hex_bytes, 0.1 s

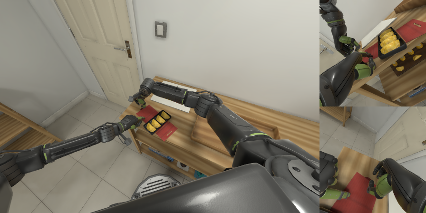R -127 554 466, 10 99 -9, -73 13 67, 9, tips 17 29 107, 18 63 107, 7 43 74, -10 40 66, -22 39 60. L -145 605 345, 16 95 26, -50 31 -81, 0, tips 32 -78 94, 27 -112 121, 5 -40 64, -10 -38 59, -22 -38 54. Base. Head -14 50. Camera 593, 0 77 64, 100 0 0

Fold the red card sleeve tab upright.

7FD7FD8017D880E816E7E800800800800800800800800800800800800800800800800800800800800800FFF80080080080D807802800800800800800800800800800800800800800800
